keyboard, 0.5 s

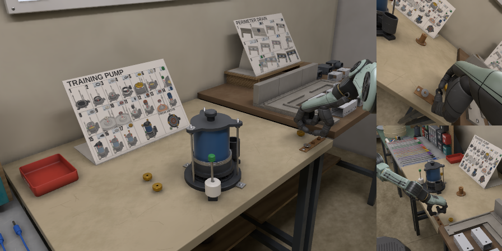R 394 475 950, -3 100 3, -66 -4 75, 6, tips 22 37 129, 24 72 131, 8 52 82, -13 50 72. Base. Camera 516, -2 40 91, 100 6 0

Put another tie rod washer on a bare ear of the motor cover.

> a85 r60 s20 k1 q1 x6
